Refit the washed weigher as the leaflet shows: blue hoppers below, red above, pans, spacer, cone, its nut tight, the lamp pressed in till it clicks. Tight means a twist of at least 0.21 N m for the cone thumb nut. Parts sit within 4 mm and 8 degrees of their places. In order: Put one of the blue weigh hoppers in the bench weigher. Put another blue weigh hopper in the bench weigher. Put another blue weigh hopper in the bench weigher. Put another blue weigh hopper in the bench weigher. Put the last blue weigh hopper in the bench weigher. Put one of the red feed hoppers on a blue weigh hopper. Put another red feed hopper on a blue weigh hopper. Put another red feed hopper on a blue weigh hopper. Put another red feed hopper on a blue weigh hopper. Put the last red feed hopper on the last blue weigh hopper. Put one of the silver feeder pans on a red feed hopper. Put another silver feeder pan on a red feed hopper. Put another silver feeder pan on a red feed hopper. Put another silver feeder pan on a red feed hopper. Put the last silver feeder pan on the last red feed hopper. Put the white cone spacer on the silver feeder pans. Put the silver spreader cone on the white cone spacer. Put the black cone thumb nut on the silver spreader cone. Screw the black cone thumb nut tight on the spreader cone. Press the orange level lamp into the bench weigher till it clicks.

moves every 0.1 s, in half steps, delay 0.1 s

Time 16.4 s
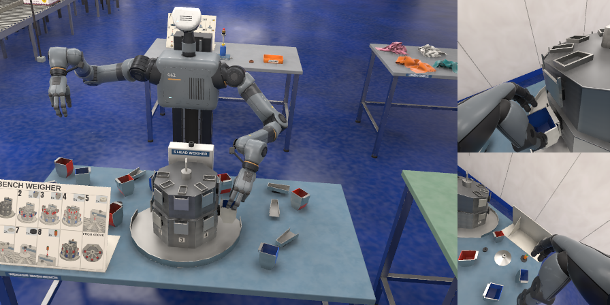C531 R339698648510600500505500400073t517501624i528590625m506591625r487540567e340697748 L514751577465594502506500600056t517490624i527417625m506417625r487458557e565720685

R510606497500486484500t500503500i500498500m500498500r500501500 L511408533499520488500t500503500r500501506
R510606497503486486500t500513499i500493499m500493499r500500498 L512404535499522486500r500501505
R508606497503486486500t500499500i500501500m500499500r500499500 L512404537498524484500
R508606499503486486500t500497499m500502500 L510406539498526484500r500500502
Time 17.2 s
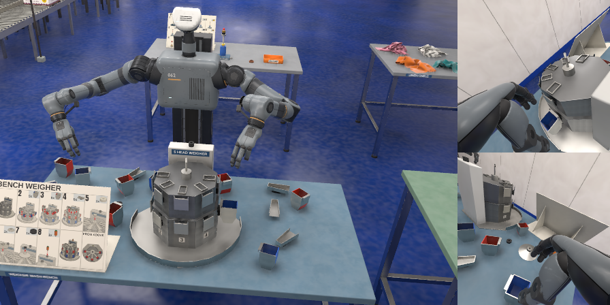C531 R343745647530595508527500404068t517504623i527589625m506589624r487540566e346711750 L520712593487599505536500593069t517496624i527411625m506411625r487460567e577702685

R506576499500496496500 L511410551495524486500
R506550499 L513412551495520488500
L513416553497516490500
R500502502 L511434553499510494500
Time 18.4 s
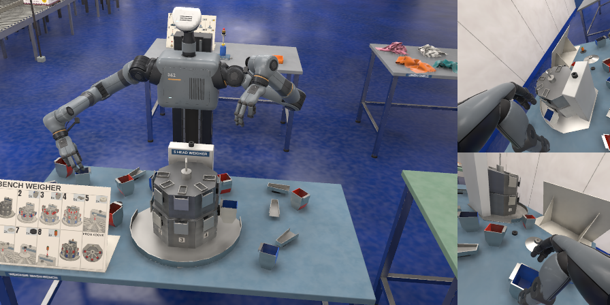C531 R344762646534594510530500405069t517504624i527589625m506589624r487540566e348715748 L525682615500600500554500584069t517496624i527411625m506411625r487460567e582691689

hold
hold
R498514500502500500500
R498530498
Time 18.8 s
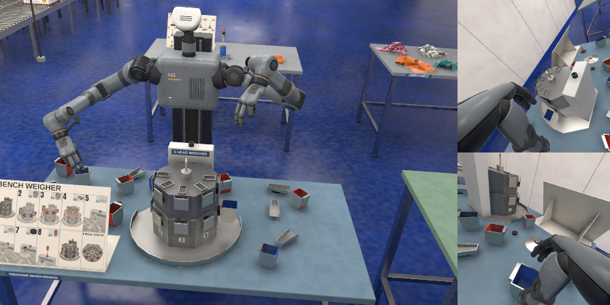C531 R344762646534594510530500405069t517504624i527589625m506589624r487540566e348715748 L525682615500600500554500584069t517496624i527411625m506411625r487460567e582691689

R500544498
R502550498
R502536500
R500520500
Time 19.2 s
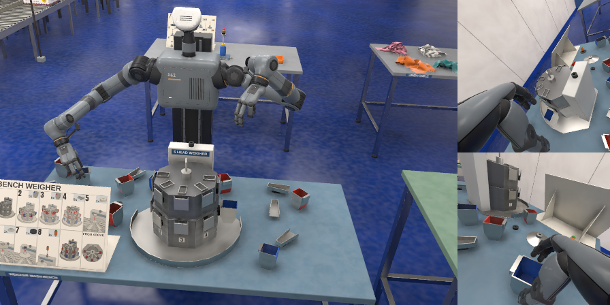C531 R344771646534593511530500405069t517504624i527589625m506589624r487540566e349718746 L525682615500600500554500584069t517496624i527411625m506411625r487460567e582691689

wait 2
R500500500
hold
Rt500503500i500499500m500497500
Rt500508500i499493500m500492500
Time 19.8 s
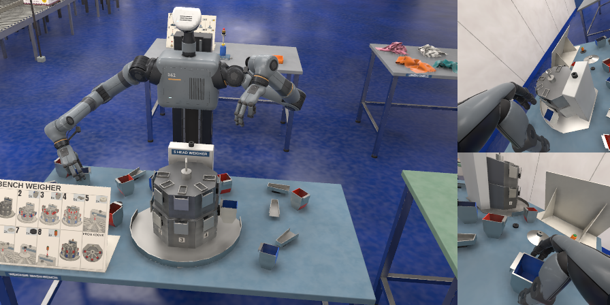C531 R344773646534594511530500405069t517504624i527589625m506589624r487540566e350718746 L525682615500600500554500584069t517496624i527411625m506411625r487460567e582691689

Rt500512500i499490500m500488500
Rt500512500i499490500m500488500
Rt500511500i499489500m500489500
Rt500499500i500500499m500499500
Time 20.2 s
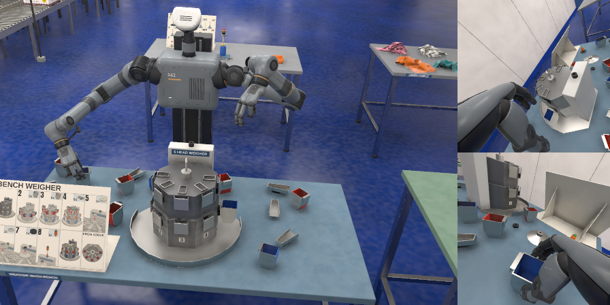C531 R344773646534594511530500405050t517514624i527580625m506579625r487540566e350718746 L525682615500600500554500584069t517496624i527411625m506411625r487460567e582691689

Rt500506499i500498499m500497499r500500499
Rt501515498i500495499m500495498r500500497
R500498500t501520497i499492499m500492498
R500484500r500500497
R502466500t502520497i499489499m500489498r500500497
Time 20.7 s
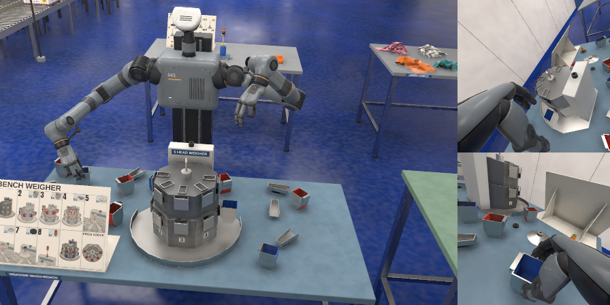C531 R344773646534594511530500405047t517515624i526579624m506578625r487540564e350718746 L525682615500600500554500584069t517496624i527411625m506411625r487460567e582691689

R511442493
R522424484r500500497
R539418472500502500500t502521496m500489497r500500497
R552422463500504500500
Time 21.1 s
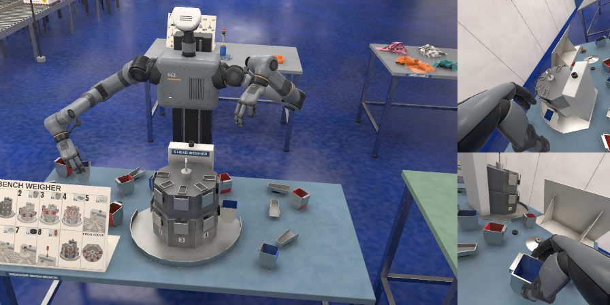C531 R346762644533594511530500405047t516515624i526578625m506578625r487540561e348716746 L525682615500600500554500584069t517496624i527411625m506411625r487460567e582691689

R562430456500508500500r500501497
R567436451500512500500
R571444447500514500500
R575448444500514498500r500501499
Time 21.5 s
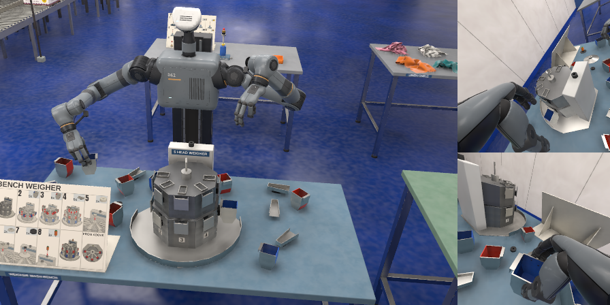C531 R357748637534594510526501403047t517515624i526578625m506578625r487541558e345713742 L525682615500600500554500584069t517496624i527411625m506411625r487460567e582691689

R577456442498516498500
R578464440498516500500
R582474437498516500500
R582482435500516500500
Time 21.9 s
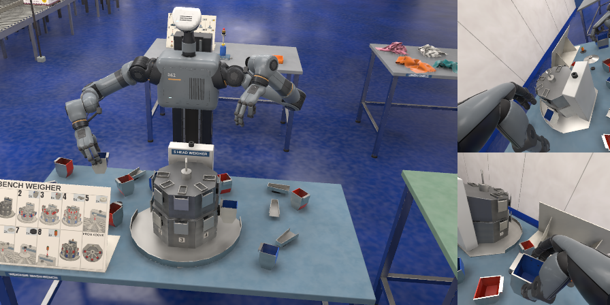C531 R376737623535594505514501401047t517515623i526578625m506578625r487542557e342712731 L525682615500600500554500584069t517496624i527411625m506411625r487460567e582691689

R582492433500516500500
R580502434498516500500
R582510433498514498500
R580516434498512500500
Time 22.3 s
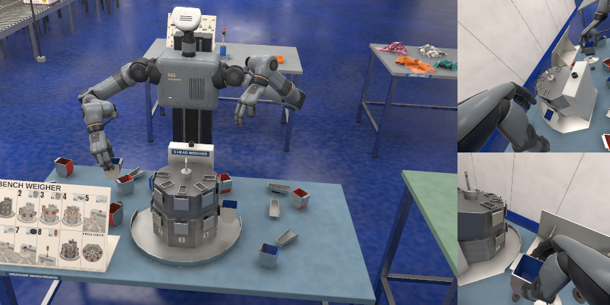C531 R393735608535594502502501400047t517515623i526578625m506578625r487542557e343715714 L525682615500600500554500584069t517496624i527411625m506411625r487460567e582691689

R580524434498508500500
R578532434498506500500
R572538436
R566540441 L500500502
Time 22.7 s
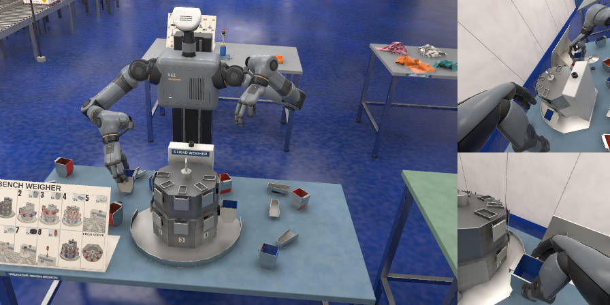C531 R410740594535594499495500400047t517515623i526578625m506578625r487542557e352720696 L525682615500600500554500584069t517496624i527411625m506411625r487460567e582691689

R555538452
R543532464
R522520482
R507508493
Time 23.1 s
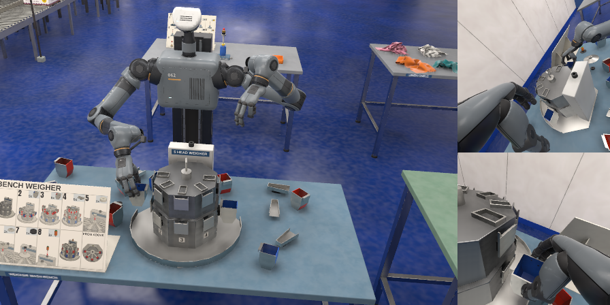C531 R422748583535594499495500400047t517515623i526578625m506578625r487542557e362724686 L525682615500600500554500584069t517496624i527411625m506411625r487460567e582691689

hold
hold
hold
hold
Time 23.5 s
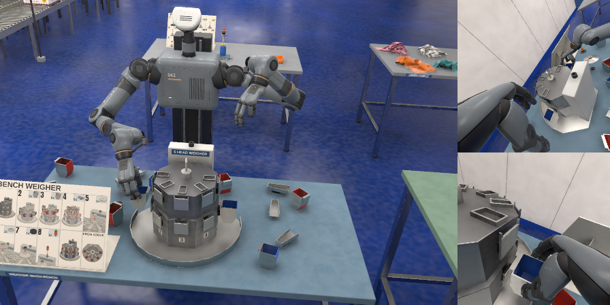C531 R422749582535594498495500400047t517515623i526578625m506578625r487542557e363724685 L525682615500600500554500584069t517496624i527411625m506411625r487460567e582691689

R510506497500500496500
R519514494499500494500
R518518496500500496500
R512518499
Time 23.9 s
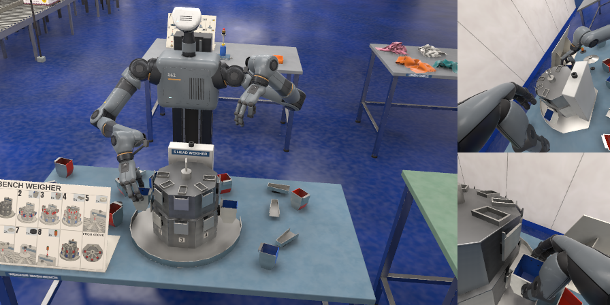C531 R425751581537593498495500400047t517515623i526578625m506578625r487542557e365725685 L525682615500600500554500584069t517496624i527411625m506411625r487460567e582691689

R506522501
R500524500
R500522500
R500518500t503520497r500501500
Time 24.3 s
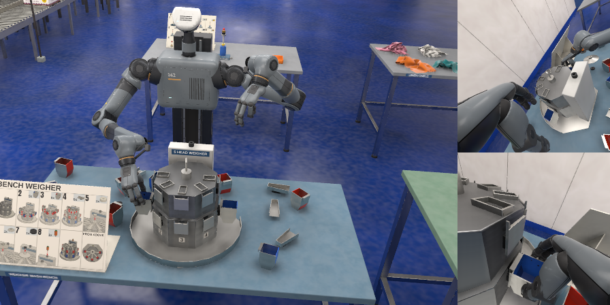C531 R426756581538593498495500400047t516515623i526578625m506578625r487542557e366727685 L525682615500600500554500584069t517496624i527411625m506411625r487460567e582691689

hold
hold
R500498502
hold
Rt502516498i500493499m500492498
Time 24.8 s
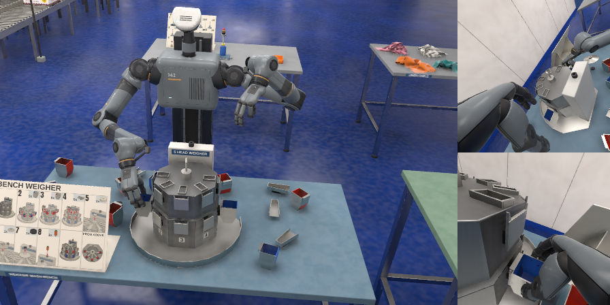C531 R426758581538593498495500400047t517515624i526578625m506578625r486543556e367727686 L525682615500600500554500584069t517496624i527411625m506411625r487460567e582691689

R500498500t501505500i500498500m500497500
R498496500t500499500i500501500m500501500
R498490500t500499500i500501500m500501500
R496482500t500499500i500502500m500502500
R494470501t500498500i500502500m500502500
R490458505500498500500t500495500i501505500m500506500r500499502
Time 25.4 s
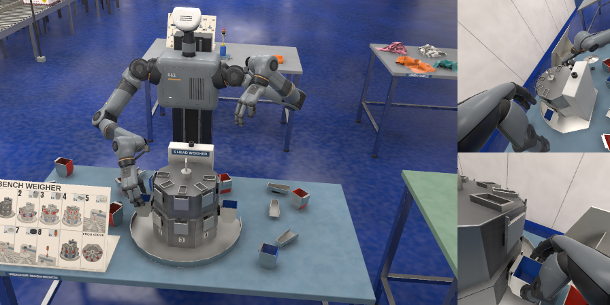C531 R426756581538593498495500400051t517512624i527579625m506579625r486543556e366727686 L525682615500600500554500584069t517496624i527411625m506411625r487460567e582691689

R488448521500484502500t500491500i501509500m500510500r500499505
R486446540500470504500t500493500r500499505
R486460556501464506500r500499505
R489482567501464506500r500499505
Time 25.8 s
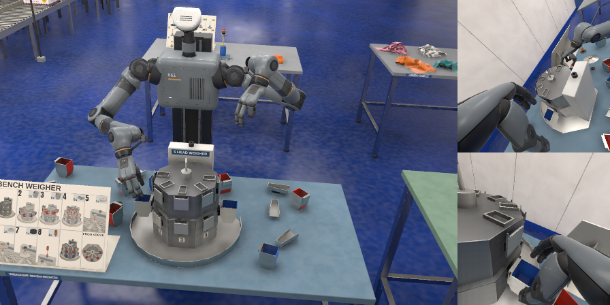C531 R423746585536593502506499400066t517505624i527588625m506588625r487542561e361723686 L525682615500600500554500584069t517496624i527411625m506411625r487460567e582691689

R493500569500462504500r500499504
R495508567500462504500r500499503
R498516564499462506500
R502520562499462506500
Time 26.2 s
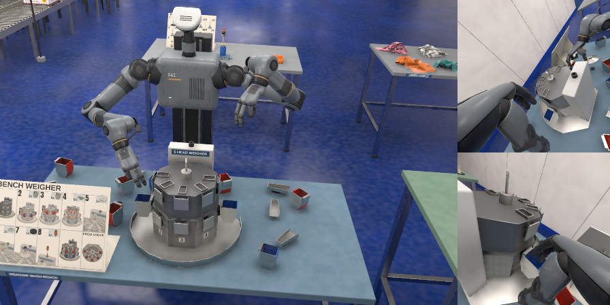C531 R422744598532594509529499404069t517504624i527589625m506590625r487541565e352719694 L525682615500600500554500584069t517496624i527411625m506411625r487460567e582691689

R506524560498462504500r500500501
R508526558498464504500
R508528558498464504500
R512528559498462504500
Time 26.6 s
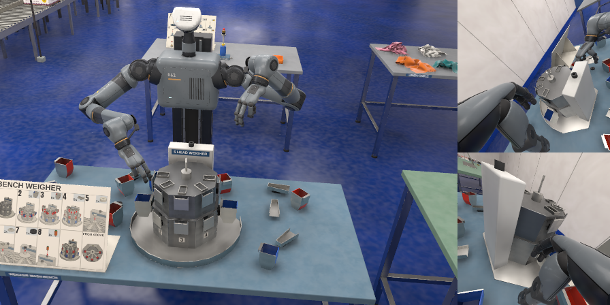C531 R422749613523596515557499418069t517504624i527589625m506590625r487540567e348717700 L525682615500600500554500584069t517496624i527411625m506411625r487460567e582691689

R514528559496462504500
R518526560496464502500
R521524564496464502500
R523524566496464502500
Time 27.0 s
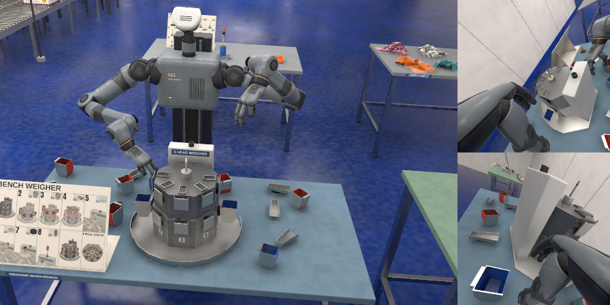C531 R425755626515597518578499437069t517504624i527589625m506590625r487540567e346716704 L525682615500600500554500584069t517496624i527411625m506411625r487460567e582691689

R524520562496468502500
R524516554498476502500
R513508533500486502500
hold
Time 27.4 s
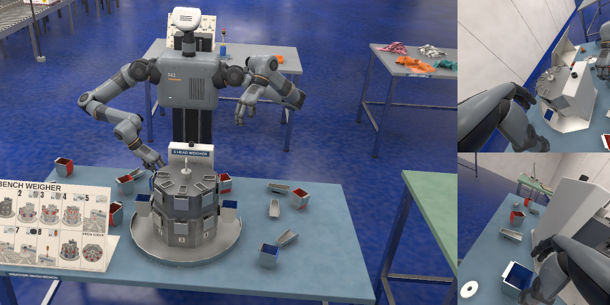C531 R430760639509598518590500456069t517504624i527589625m506590625r487540567e345715707 L525682615500600500554500584069t517496624i527411625m506411625r487460567e582691689

R500500500
hold
hold
hold
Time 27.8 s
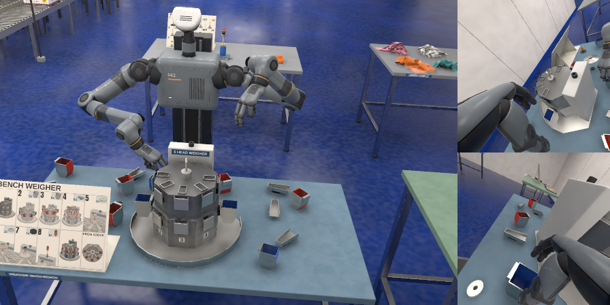C531 R431760641508598518591500458069t517504624i527589625m506590625r487540567e345715707 L525682615500600500554500584069t517496624i527411625m506411625r487460567e582691689

R500500498
hold
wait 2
R502522500
R502544498498502500500
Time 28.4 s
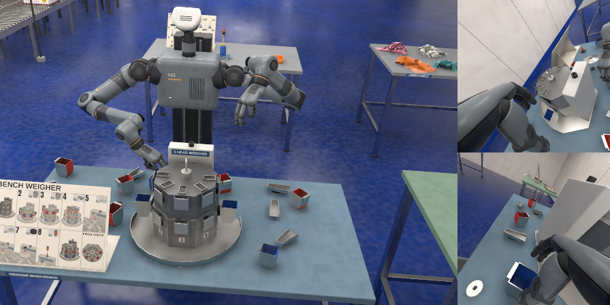C531 R431760640508598518591500458069t517504624i527589625m506590625r487540567e345715707 L525682615500600500554500584069t517496624i527411625m506411625r487460567e582691689

R502554500
R500550500
R500538502
R500520500
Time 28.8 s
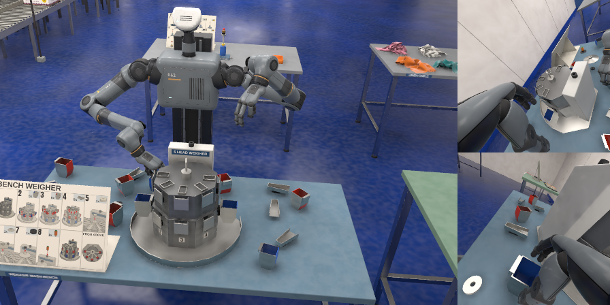C531 R431770640508598518591500458069t517504624i527589625m506590625r487540567e347719708 L525682615500600500554500584069t517496624i527411625m506411625r487460567e582691689

R500508500
R500502500
hold
hold
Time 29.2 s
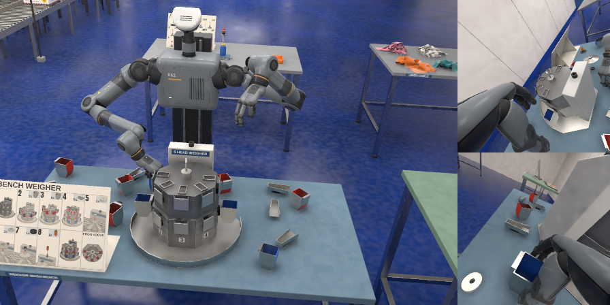C531 R431773640508598518591500458069t517504624i527589625m506590625r487540567e348720709 L525682615500600500554500584069t517496624i527411625m506411625r487460567e582691689

Rt500505500i500495500m500495500
Rt500511500i499490500m500489500
Rt500511500i499489500m500488500
Rt500510500i499489500m500488500
Rt500510500i500495500m500494500
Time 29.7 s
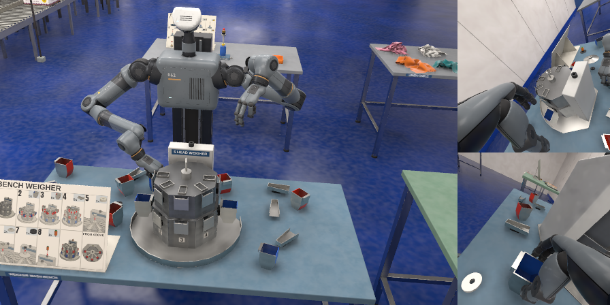C531 R431773640508598517591500458050t517513624i527580625m506580625r487540567e348720709 L525682615500600500554500584069t517496624i527411625m506411625r487460567e582691689

Rt500502500i500499500m500498499
Rt501510499i500496499m500496498r500500497
Rt501518497i499492498m500492497
R500492500t502519497m500491498r500500497
R500476500t501521496i499489498m500488497r500500497
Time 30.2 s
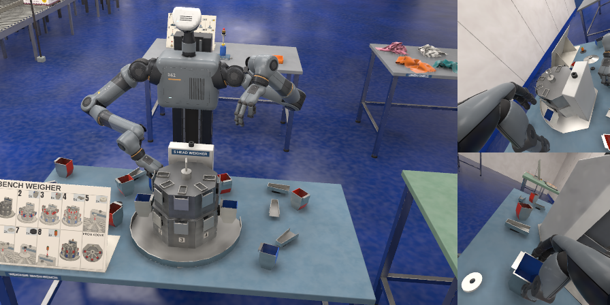C531 R431773640508598518591500458047t517514624i526578624m506578625r487540564e348720709 L525682615500600500554500584069t517496624i527411625m506411625r487460567e582691689

R487456495r500500497
R465438489r500500497
R446426485i499489499r500500497
R436418484
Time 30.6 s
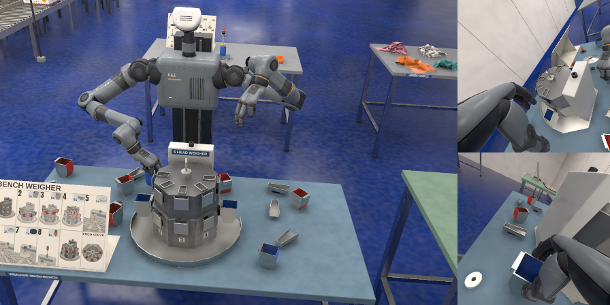C531 R427765639508598517591500458047t516514624i526578624m506578625r487540561e345716708 L525682615500600500554500584069t517496624i527411625m506411625r487460567e582691689

R434416483502504500500t502520497r500501497
R436414482502512500500
R436412484502516500500
R438412486502518500500r500501499
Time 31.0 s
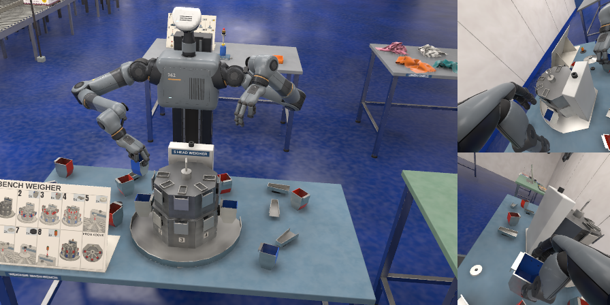C531 R414747635509598517589500454047t516514624i526577625m506577625r487541558e338704711 L525682615500600500554500584069t517496624i527411625m506411625r487460567e582691689

R443408490500520500500
R449404497500520500500
R457402508502520500500
R459400516502518500500
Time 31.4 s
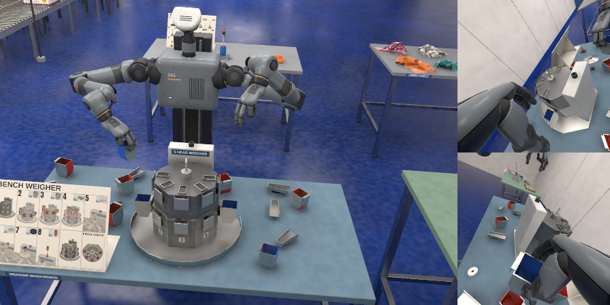C531 R400724634512598515580499440047t516514624i526577625m506577625r487542557e334693717 L525682615500600500554500584069t517496624i527411625m506411625r487460567e582691689

R460404522502518500500
R461408528502518500500
R463420534502514500500t503521497m500489498r500501499
R470438537502508502500
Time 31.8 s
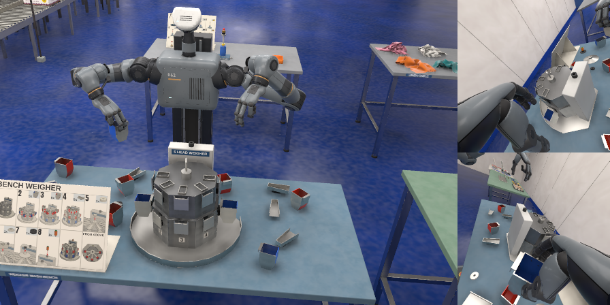C531 R392704639515598513571499430047t516514624i526577625m506577625r487542557e333689724 L525682615500600500554500584069t517496624i527411625m506411625r487460567e582691689

R481462528502504502500
R491482513
hold
hold
